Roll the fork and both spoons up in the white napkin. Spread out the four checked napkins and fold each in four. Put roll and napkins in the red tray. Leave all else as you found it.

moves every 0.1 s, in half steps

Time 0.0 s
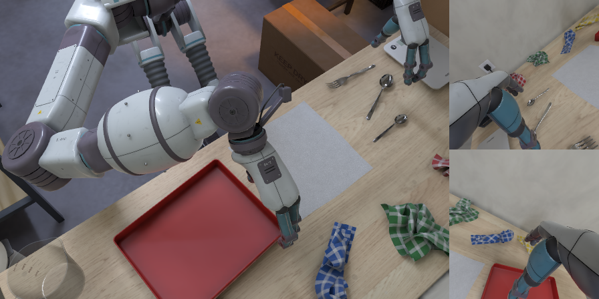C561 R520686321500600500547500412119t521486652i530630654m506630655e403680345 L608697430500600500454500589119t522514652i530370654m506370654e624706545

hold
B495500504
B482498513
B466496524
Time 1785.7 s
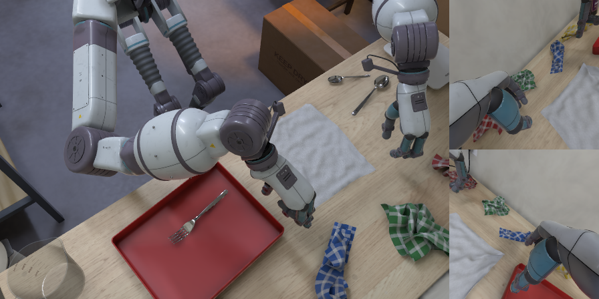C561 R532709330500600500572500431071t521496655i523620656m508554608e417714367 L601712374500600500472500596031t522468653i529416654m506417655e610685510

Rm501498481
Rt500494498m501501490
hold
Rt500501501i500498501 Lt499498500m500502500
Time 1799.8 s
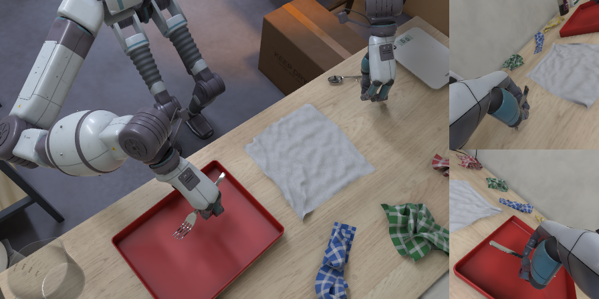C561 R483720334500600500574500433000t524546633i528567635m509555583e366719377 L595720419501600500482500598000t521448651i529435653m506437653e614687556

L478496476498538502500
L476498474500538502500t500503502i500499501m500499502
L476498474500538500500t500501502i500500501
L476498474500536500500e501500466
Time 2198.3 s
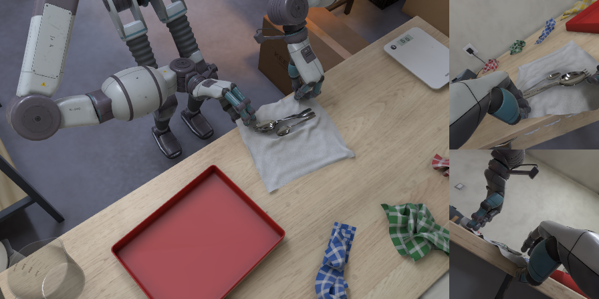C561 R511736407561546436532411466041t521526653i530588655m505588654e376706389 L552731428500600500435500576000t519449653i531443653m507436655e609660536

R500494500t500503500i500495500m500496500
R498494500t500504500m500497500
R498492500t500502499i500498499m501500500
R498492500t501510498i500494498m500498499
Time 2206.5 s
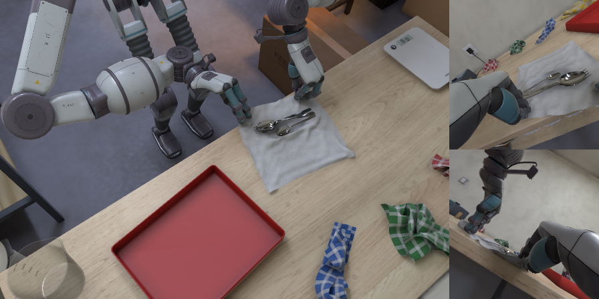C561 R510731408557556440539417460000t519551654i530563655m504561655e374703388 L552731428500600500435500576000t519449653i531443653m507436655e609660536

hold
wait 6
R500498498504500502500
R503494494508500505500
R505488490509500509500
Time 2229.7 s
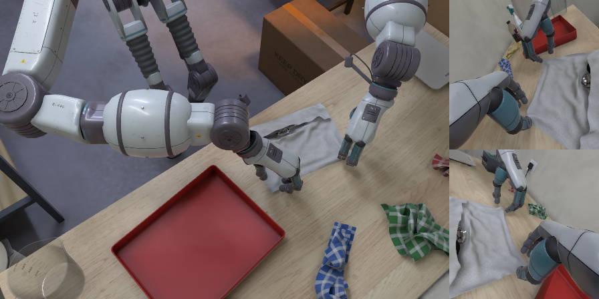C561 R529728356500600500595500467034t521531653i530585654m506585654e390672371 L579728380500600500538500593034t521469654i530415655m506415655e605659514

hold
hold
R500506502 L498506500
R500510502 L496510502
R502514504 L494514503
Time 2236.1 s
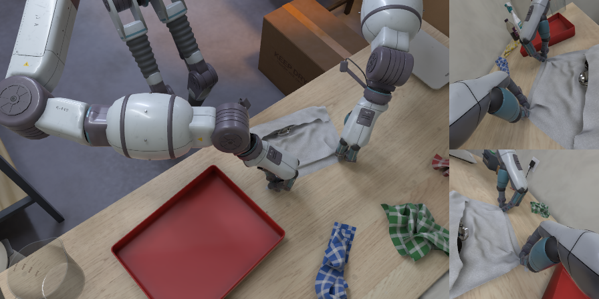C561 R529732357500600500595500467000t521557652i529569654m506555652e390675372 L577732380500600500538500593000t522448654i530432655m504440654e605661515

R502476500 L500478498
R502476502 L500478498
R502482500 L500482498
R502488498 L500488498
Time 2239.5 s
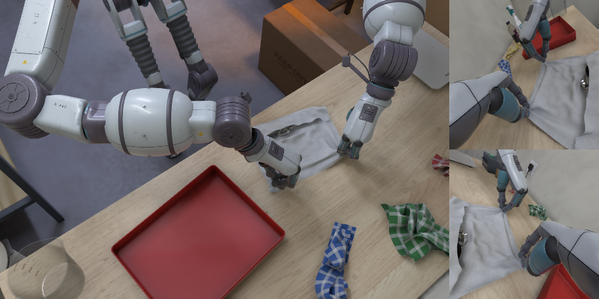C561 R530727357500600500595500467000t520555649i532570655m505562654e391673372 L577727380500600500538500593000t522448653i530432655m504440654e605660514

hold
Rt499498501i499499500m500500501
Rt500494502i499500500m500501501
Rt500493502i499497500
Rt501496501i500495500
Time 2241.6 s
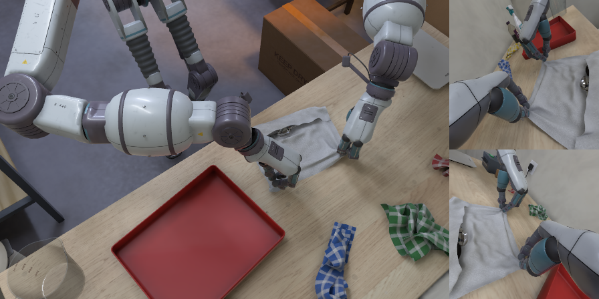C561 R530727357500600500595500467000t520549652i531564655m505563654e391673372 L577727380500600500538500593000t522447653i530431655m504440654e605660514

hold
Rt502512496i499492497m501496499
Rt503524490i498485493m501492496
Rt504524489i498484492m501492496
Rt503516493i499489495m500495497
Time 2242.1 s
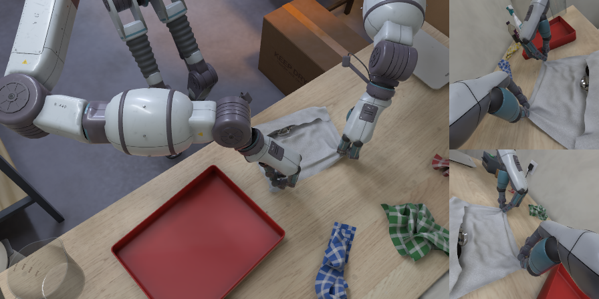C561 R530727357500600500595500467000t520553651i532562654m506561653e391673372 L577727380500600500538500593000t522447653i530431655m504440654e605660514

Rt502507497i499495498m500498499
Rt500500499i499500500m500501500
Rt500496501i499503501m500502501
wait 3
Rt502512496i499491497m501496498
Rt504524490i498483493m501492496
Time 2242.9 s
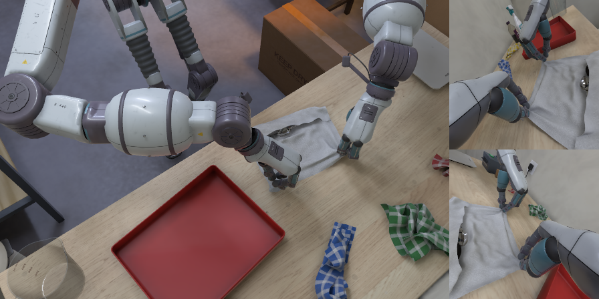C561 R530727357500600500595500467000t520551651i531564654m506563654e391673372 L577727380500600500538500593000t522447653i530431655m504440654e605660514

Rt504528487i498481491m501491495
Rt503520491i498487493m500494496
Rt503512495i501491496m500497498
Rt503504498i505495499m500499500
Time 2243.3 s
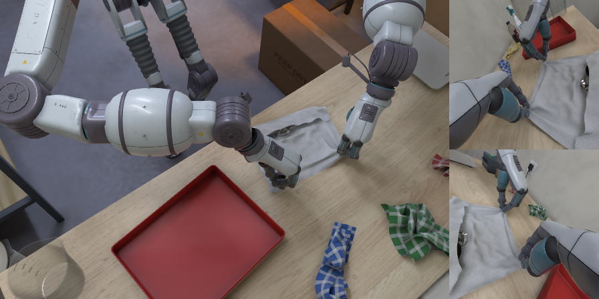C561 R530727357500600500595500467000t519554650i531563654m505562653e391673372 L577727380500600500538500593000t522447653i530431655m504440654e605660514

Rt501497500i501500500m500501501
Rt500494501i500504501m500504501
R502502502498500500500t500485502i501513502m499514502
R502502504496500502500t500477502i500523502m499520501
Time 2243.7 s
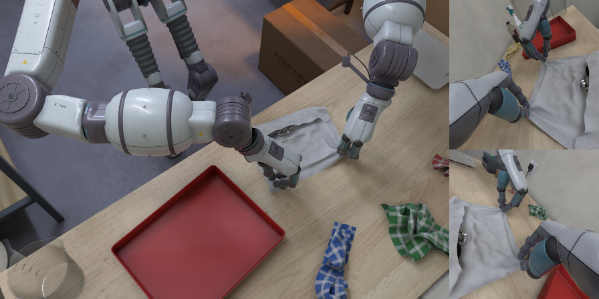C561 R530727357500600499595500467001t519547651i532568655m505568655e391673372 L577727380500600500538500593000t522447653i530431655m504440654e605660514

R502504504496500502500t500480501i500521500m500515499
R502502502494502501500i498513500m501512500
R500504504494502501500t501497500i498505499m501506500
R502504504494500503500t501500501i499500500
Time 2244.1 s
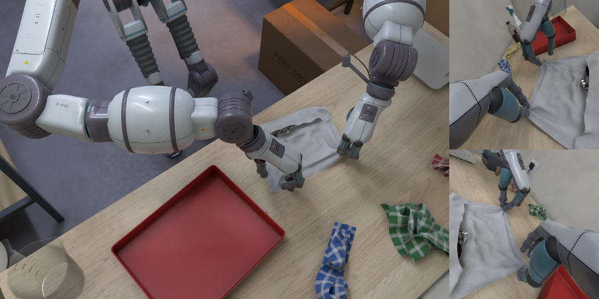C561 R530728357498600495594500467039t520528652i531588656m505586655e391673372 L577727380500600500538500593000t522447653i530431655m504440654e605660514

R502504504494500503500t501501501
R502502504492500501500i500499500
R502504504494500501500t501501500
R500504504496500502500
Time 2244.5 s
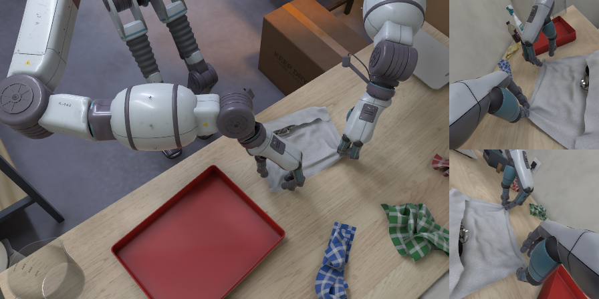C561 R530729358497600491594500467038t520528653i531587655m505587655e392673371 L577727380500600500538500593000t522447653i530431655m504440654e605660514

R500502502496500502500
Rt501501500i499499499
R502500502
hold
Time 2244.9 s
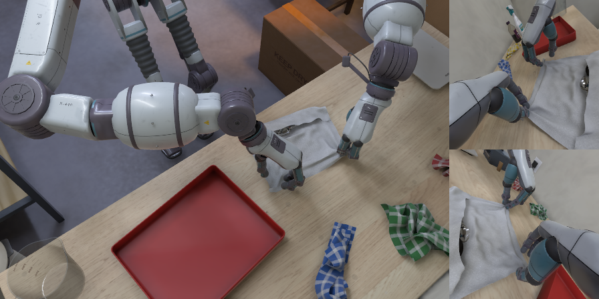C561 R530729358496599489594500467037t521529653i530586654m505587655e393673371 L577727380500600500538500593000t522447653i530431655m504440654e605660514

hold
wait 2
R500506500
R500514500
R500518500
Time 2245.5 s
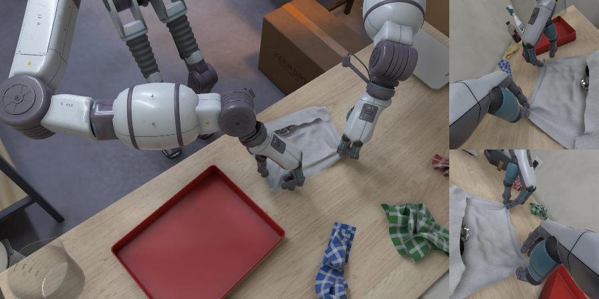C561 R530730358496599489594500467037t521529653i530586654m505587655e393674372 L577727380500600500538500593000t522447653i530431655m504440654e605660514

R500514500
R500508500
hold
hold
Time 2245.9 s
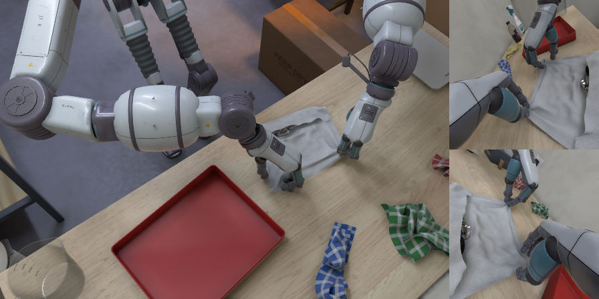C561 R530732358496599489594500467037t521529653i530586654m505587655e393675372 L577727380500600500538500593000t522447653i530431655m504440654e605660514

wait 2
R498502498
R498504498
R500508500
R500508500
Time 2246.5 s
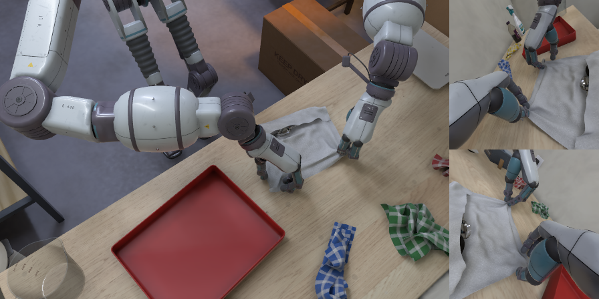C561 R530733358496599489594500467036t521529653i530585654m505587655e393675372 L577727380500600500538500593000t522447653i530431655m504440654e605660514

R500510500
Rt500502500m500499500
Rt500505499i500498500m500498499
Rt501508499i500496500m500497499
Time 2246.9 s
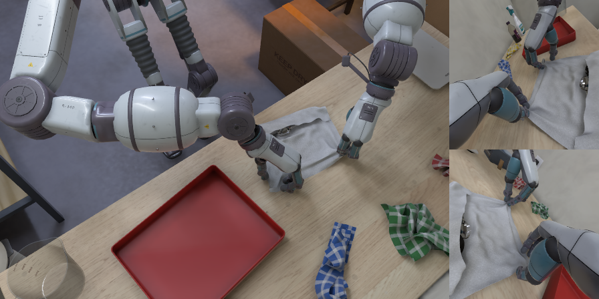C561 R530733358497599489594499467032t522532652i530585654m505585654e393676372 L577727380500600500538500593000t522447653i530431655m504440654e605660514

R498510500m500497499
Rt500503500
Rt499500500
Rt499498501i500498500m500499501
Rt500497501
hold
Rt500503500i500495500m500498500
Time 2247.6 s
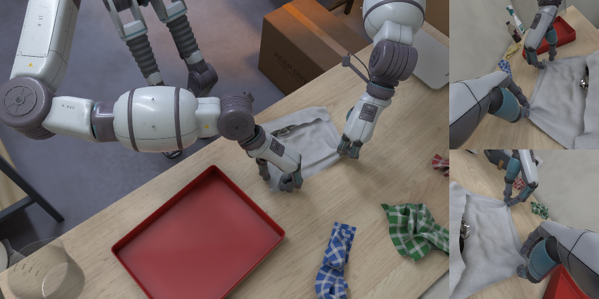C561 R530733358497599489594499467028t522535653i529584654m505582654e392676372 L577727380500600500538500593000t522447653i530431655m504440654e605660514

Rt500505499i500494499m500497499
hold
Rt500504499i500494499m500498500
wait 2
Rt500501500m500499500
Rt500501500i500496499
Rm500498500
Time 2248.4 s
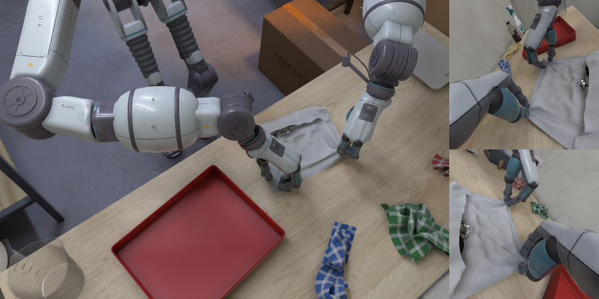C561 R530733358497599489594499467017t522541652i529579654m506578654e392676372 L577727380500600500538500593000t522447653i530431655m504440654e605660514

Rt500502500
Ri500496500
hold
Rt500501500i500496500m500499500
Rt500502499i500496499m500498499
Rt500502500i500496499
hold
Rm500499500
Ri500497500
Rt500501500i500496500
R498512500m500499500
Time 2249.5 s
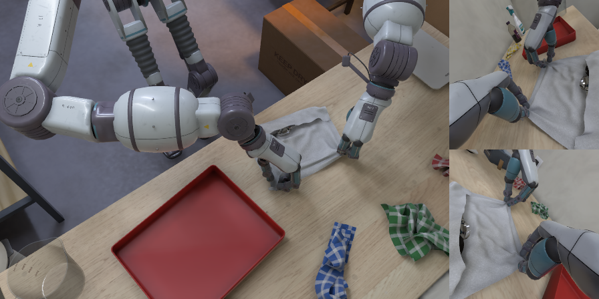C561 R530733358497599489594499467009t522545652i529575654m506574653e393676372 L577727380500600500538500593000t522447653i530431655m504440654e605660514

R498512500
Rt500502500i500496499m500498500
R496510502
hold
Ri501496499m500499500
R498510500t500501499
hold
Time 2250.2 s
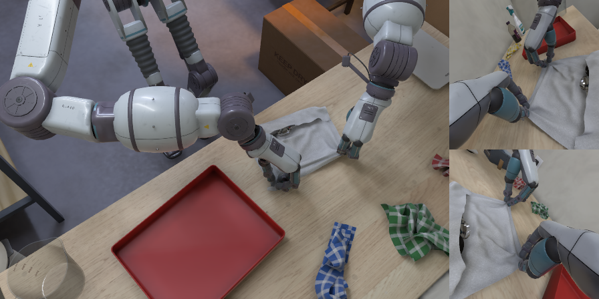C561 R530733358497599489594499467004t522547651i530572653m506572653e393676372 L577727380500600500538500593000t522447653i530431655m504440654e605660514

Rm500499500
hold
R496510502
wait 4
Rt500503500i500496499m500499500
Rt501513496i499490497m501496499
Rt502523491i499483494m501492497
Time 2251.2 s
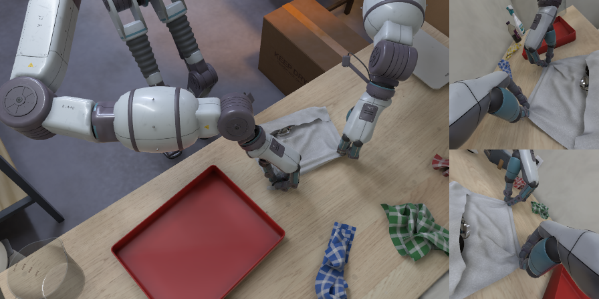C561 R530733358497599489594499467000t522552650i530569653m506569653e393676372 L577727380500600500538500593000t522447653i530431655m504440654e605660514

Rt503523489i499483493m501492496
Rt503521490m500494497
Rt504518492i500484493m500495498
hold
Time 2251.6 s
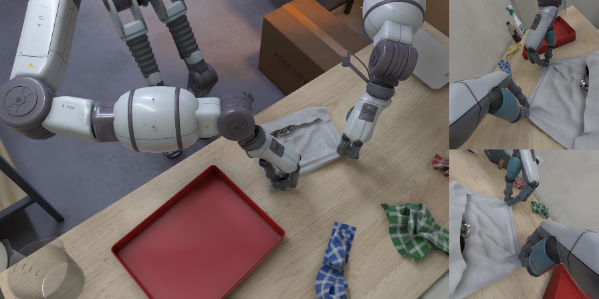C561 R530733358497599489594499467000t521557648i530567653m506565651e393676372 L577727380500600500538500593000t522447653i530431655m504440654e605660514

Rt504519492m500495498
Ri498483493m500495498
Rt504519491
Ri498482493m501494498
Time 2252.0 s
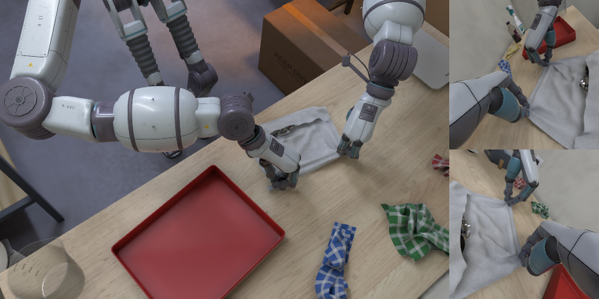C561 R530733358497599489594500467000t520557649i529567653m506564652e393676372 L577727380500600500538500593000t522447653i530431655m504440654e605660514

Rt505520491
R500504498i500482492
R500498496502500500500t505521490m500494497
R502490498504498500500i499481491
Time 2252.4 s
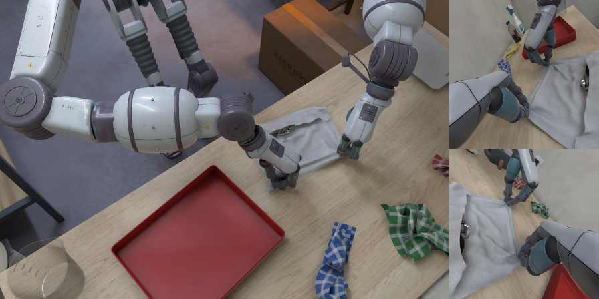C561 R530733358496599490594500467000t521557649i531566654m506564652e392676372 L577727380500600500538500593000t522447653i530431655m504440654e605660514

R502480498506498499500
R500474500506500499500t505521490m500494497
R500476498506500499500t506519492i503482493m500495498
R502482500t507522490i504480492m501494497
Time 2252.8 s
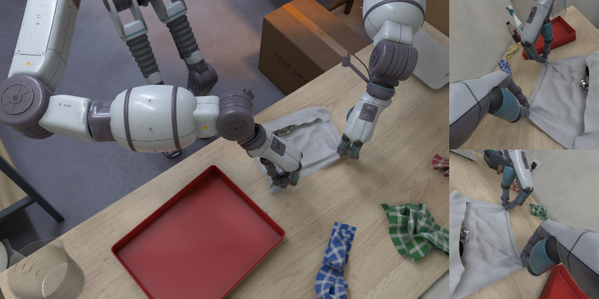C561 R530728358497600494595500467000t519557649i526568654m505564652e392674372 L577727380500600500538500593000t522447653i530431655m504440654e605660514

R502490498t503493504i504500501m500501502
R500496500502500500500t502495504i502497501m500500502
Rt502503499i500493497m500499499
Rt504520492i499483493m501493497
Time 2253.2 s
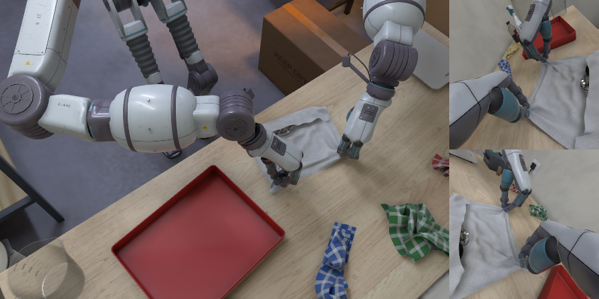C561 R530727358498600495595501468000t520554652i530566654m506564653e392674372 L577727380500600500538500593000t522447653i530431655m504440654e605660514

R500500500t503520492i499484493m501492497
Rt502511496i500490496m500495499
Rt501503499i500495499m500499500
Rt501498500i500499500m500501500
Rt501498500m500501500
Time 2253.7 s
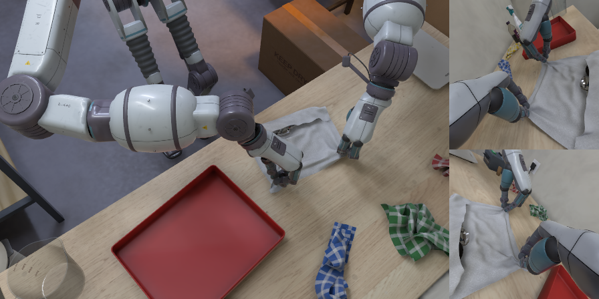C561 R530727358498600495595501467000t521552652i530566655m506563654e392674372 L577727380500600500538500593000t522447653i530431655m504440654e605660514

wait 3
Rm500499500
hold
Rt500499500i500501500m500502500
Rt500490501i500509501m500510501
R500502500502500500500t500481501i501517501m500514501
R500504498502500498500t500481501i500519500m500518500
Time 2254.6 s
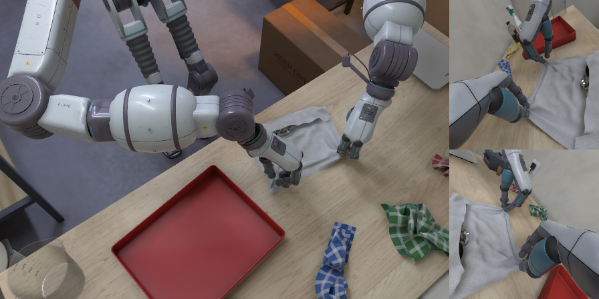C561 R530727358497600496595501468011t520542653i531575656m506572655e392674372 L577727380500600500538500593000t522447653i530431655m504440654e605660514

R498504498502500498500i500511499m500513500
R498504498502500498500t501495500
R500502498504500498500
R500502498i499500500m500501500
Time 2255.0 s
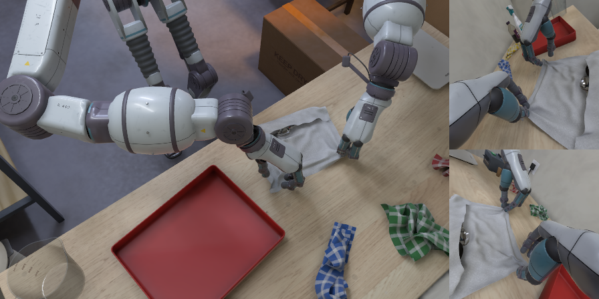C561 R530728358499600498595500468034t521531653i531585655m506585655e392674372 L577727380500600500538500593000t522447653i530431655m504440654e605660514

R500502498502500498500
R498504500502500498500
hold
R498502500502500500500
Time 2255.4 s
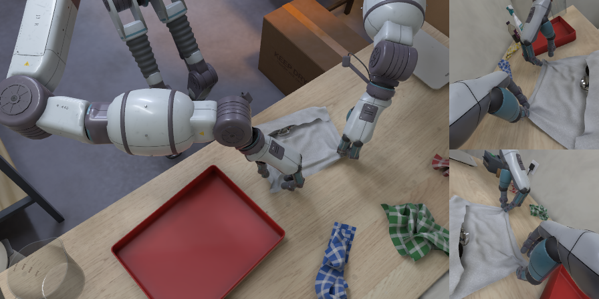C561 R530728358500600499595500468035t521530653i530585655m506585655e391675372 L577727380500600500538500593000t522447653i530431655m504440654e605660514

hold
hold
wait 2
R500508500
R500514500
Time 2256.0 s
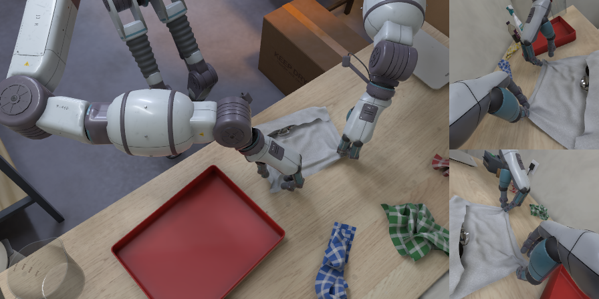C561 R530729358500600500595500468035t521530653i530585655m506585655e391675372 L577727380500600500538500593000t522447653i530431655m504440654e605660514

R500516500
R500514500
hold
hold
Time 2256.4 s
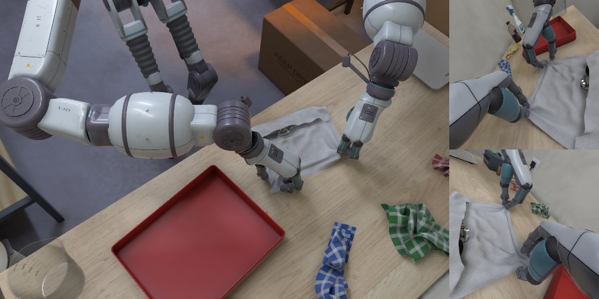C561 R530732358499600500595501468035t521530653i530585655m506585655e391676372 L577727380500600500538500593000t522447653i530431655m504440654e605660514

hold
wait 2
R500502500
R500504500
R500506500
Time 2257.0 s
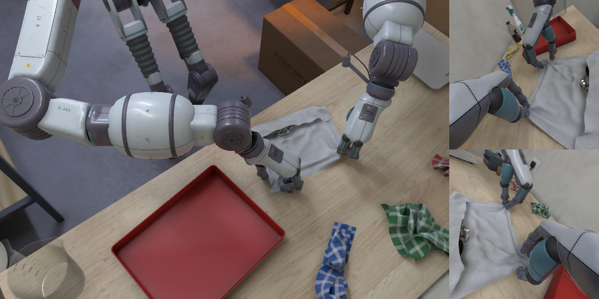C561 R530732358499600500595500468035t521530653i530585655m506585655e391676372 L577727380500600500538500593000t522447653i530431655m504440654e605660514

R502506500
R502508500
R500508500
R498508500
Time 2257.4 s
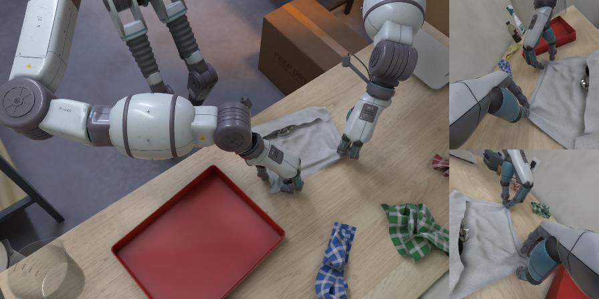C561 R530733358500600500595500468034t521530653i530585654m506585655e391677373 L577727380500600500538500593000t522447653i530431655m504440654e605660514

hold
R500510500502500500500
hold
hold
